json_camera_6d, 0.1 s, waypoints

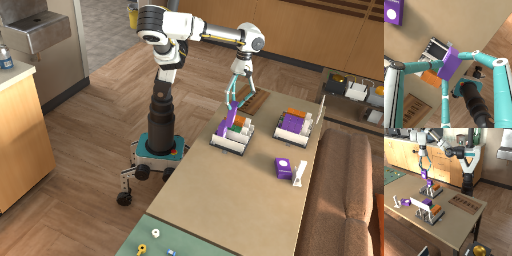R 177 -97 1329, -10 84 53, -94 -26 23, 43, tips 0 -16 195, 33 11 199, -31 10 199. Base. Camera 1781, 8 -77 -63
{"arm": {"position": [0.177, -0.097, 1.329], "rotation": [-0.335, 0.477, -0.813, -0.937, -0.260, 0.234], "gripper": 0.043, "thumb": [0.000, -0.016, 0.195], "index": [0.033, 0.011, 0.199], "middle": [-0.031, 0.010, 0.199]}, "base": [0.000, 0.000, 0.000]}

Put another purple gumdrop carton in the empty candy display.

{"arm": {"position": [0.189, -0.079, 1.369], "rotation": [-0.352, 0.483, -0.802, -0.932, -0.263, 0.251], "gripper": 0.028, "thumb": [0.000, -0.014, 0.194], "index": [0.007, 0.004, 0.193], "middle": [-0.005, 0.006, 0.192]}, "base": [0.000, 0.000, 0.000]}
